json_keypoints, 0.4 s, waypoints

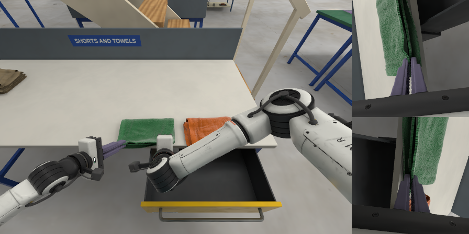R 456 39 838, 74 3 -67, 67 0 74, 5. L 450 225 832, 71 -34 -61, -65 0 -76, 5. Base. Head 0 49. Camera 148 0 1355, 65 0 -76, 0 -100 0
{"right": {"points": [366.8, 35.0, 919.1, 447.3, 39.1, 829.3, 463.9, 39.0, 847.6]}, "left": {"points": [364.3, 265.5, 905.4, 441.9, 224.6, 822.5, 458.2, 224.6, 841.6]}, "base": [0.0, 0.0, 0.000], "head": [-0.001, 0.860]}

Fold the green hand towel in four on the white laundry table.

{"right": {"points": [362.2, 35.1, 918.0, 444.6, 39.0, 830.3, 458.1, 38.9, 845.3]}, "left": {"points": [360.5, 266.0, 903.9, 440.2, 224.5, 823.7, 453.0, 224.4, 839.1]}, "base": [0.1, 0.0, 0.000]}
